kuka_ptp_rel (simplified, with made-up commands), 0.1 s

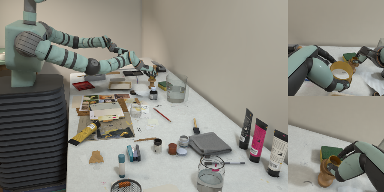R joints 72 8 -33 46 27 -63 93, 731 -2 77, 25 35 -90, 92 -38 10, 5, tips 21 36 99, 11 69 103, 5 38 53. L joints 55 54 -43 107 56 -53 110, 600 107 174, 19 -74 -64, -97 -25 0, 28, tips 12 -11 104, 12 -66 105, 5 -37 53. Torso joints 199. Base. Camera 293 -1496 575, 24 90 -37, 97 -26 0

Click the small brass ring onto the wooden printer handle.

R: PTP_REL {A1 -0.36, A2 -0.02, A3 -0.37, A4 0.33, A5 -1.25, A6 0.40, A7 0.99}
R: GRIP(0.0)
L: GRIP(12.6)
